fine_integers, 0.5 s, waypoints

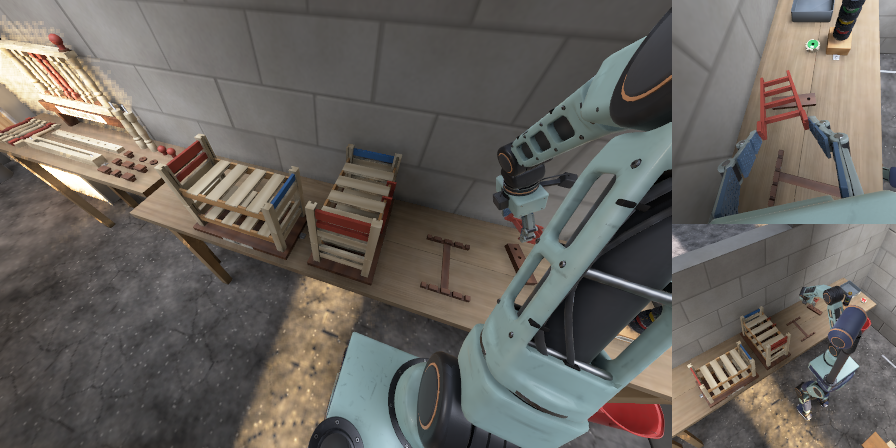R 532 -182 208, 23 -47 -86, -90 -43 0, 81. Base. Camera -11 161 714, 57 21 -80, 35 -94 0
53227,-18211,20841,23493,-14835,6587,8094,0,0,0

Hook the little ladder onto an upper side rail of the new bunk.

47061,-2642,31326,27675,-12297,3267,7124,1,13,0
